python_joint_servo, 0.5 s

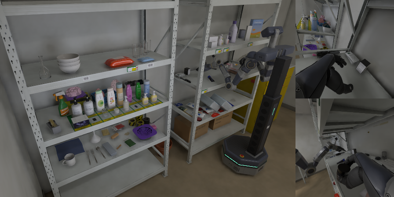R joints 52 23 -25 103 99 -105 -7, 367 -149 163, -33 79 -52, 74 56 38, 23, tips 15 28 124, 23 65 125, 6 66 125, -10 43 56, -22 41 51. L joints 36 30 -39 103 -15 -76 100, 608 320 123, 77 -17 -61, -22 -98 0, 64, tips 15 -7 124, 24 -86 126, 6 -86 126, -10 -41 66, -21 -39 60. Torso joints 746. Base. Camera -956 2129 942, 74 -49 -47, -55 -83 0
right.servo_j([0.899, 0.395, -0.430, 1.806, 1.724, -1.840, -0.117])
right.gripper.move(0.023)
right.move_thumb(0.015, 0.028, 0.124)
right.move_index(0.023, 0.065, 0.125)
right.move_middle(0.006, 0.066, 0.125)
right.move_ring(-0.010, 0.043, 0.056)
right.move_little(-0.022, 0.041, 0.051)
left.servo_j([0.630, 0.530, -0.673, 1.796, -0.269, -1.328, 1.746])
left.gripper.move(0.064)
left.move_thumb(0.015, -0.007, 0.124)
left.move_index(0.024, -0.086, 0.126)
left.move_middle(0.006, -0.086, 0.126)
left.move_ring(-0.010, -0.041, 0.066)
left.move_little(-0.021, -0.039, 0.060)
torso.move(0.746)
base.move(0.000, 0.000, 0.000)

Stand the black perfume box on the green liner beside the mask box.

right.servo_j([0.901, 0.392, -0.429, 1.807, 1.724, -1.842, -0.118])
right.gripper.move(0.008)
right.move_thumb(0.018, 0.051, 0.116)
right.move_index(0.022, 0.054, 0.122)
right.move_middle(0.005, 0.055, 0.121)
right.move_little(-0.021, 0.041, 0.051)
left.servo_j([0.362, 0.789, -0.645, 1.250, -0.541, -1.305, 2.289])
left.move_index(0.024, -0.087, 0.126)
left.move_little(-0.021, -0.039, 0.059)
